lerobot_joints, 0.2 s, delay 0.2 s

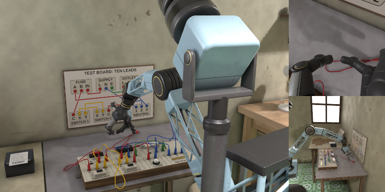R joints -2 34 -11 80 28 54 57, 890 -3 874, 29 24 -93, 24 -95 -17, 20, tips 0 -23 158, 30 125 157, 0 21 160, -30 124 157. Torso joints 239. Camera -469 645 1519, 82 -51 -27, -53 -85 0
{"j1.pos": -1.9, "j2.pos": 33.9, "j3.pos": -11.2, "j4.pos": 79.5, "j5.pos": 27.7, "j6.pos": 54.2, "j7.pos": 57.0, "grip.pos": 13, "thumb_x.pos": 0.0, "thumb_y.pos": -22.9, "thumb_z.pos": 157.6, "index_x.pos": 30.3, "index_y.pos": 124.7, "index_z.pos": 156.7, "middle_x.pos": 0.0, "middle_y.pos": 20.8, "middle_z.pos": 159.7, "ring_x.pos": -30.3, "ring_y.pos": 124.2, "ring_z.pos": 157.4, "t1.pos": 239.2}

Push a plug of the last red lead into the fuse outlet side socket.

{"j1.pos": -1.6, "j2.pos": 33.5, "j3.pos": -11.7, "j4.pos": 75.9, "j5.pos": 26.8, "j6.pos": 58.2, "j7.pos": 58.4, "grip.pos": 13, "thumb_x.pos": 0.0, "thumb_y.pos": -23.0, "thumb_z.pos": 157.5, "index_x.pos": 30.3, "index_y.pos": 124.7, "index_z.pos": 156.6, "middle_x.pos": 0.0, "middle_y.pos": 21.0, "middle_z.pos": 159.8, "ring_x.pos": -30.3, "ring_y.pos": 124.2, "ring_z.pos": 157.3, "t1.pos": 239.2}
